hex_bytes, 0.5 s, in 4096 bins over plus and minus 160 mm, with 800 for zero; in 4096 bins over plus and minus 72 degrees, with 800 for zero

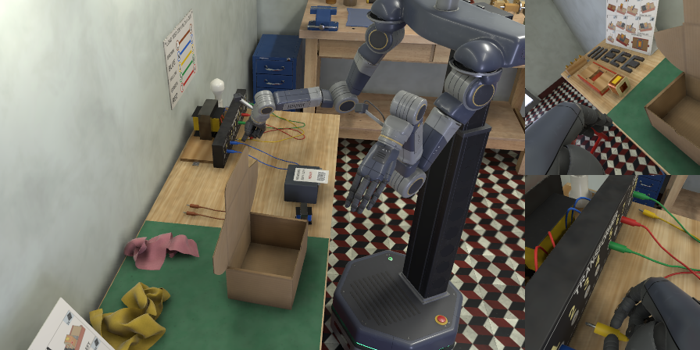R -85 1058 1743, -44 88 -16, 17 26 95, 0, tips 18 36 106, 18 59 108, 7 44 66, -10 42 59, -21 41 53. L 233 783 1043, -18 98 11, 50 0 86, 96, tips 15 12 123, 21 -106 124, 4 -106 125, -13 -107 122, -28 -104 102. Base. Camera 1089, -1 57 82, 100 1 0

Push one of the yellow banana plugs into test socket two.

7F08017FB800800800FFF8087F480180180780C8008008008008008008008008007FC8027FE800800800000800800800800800800800800800800800800800800800800800800
